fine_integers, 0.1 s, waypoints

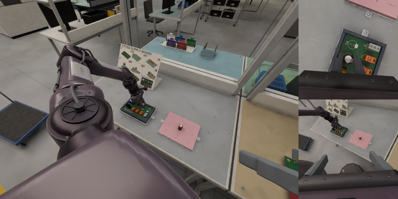R 302 -18 532, 21 64 -74, 83 -52 -22, 110. L 401 526 60, 25 -32 -91, -80 -61 0, 23. Base. Camera 102 64 741, 40 52 -75, 79 -61 0
30241,-1801,53185,-22582,-11327,-6913,11000,40062,52612,5957,26036,-12904,5585,2340,0,0,0

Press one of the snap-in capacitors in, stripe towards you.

30237,-1856,53177,-22573,-11327,-6926,11000,40179,52453,5855,26003,-12896,5581,0,2,-2,1
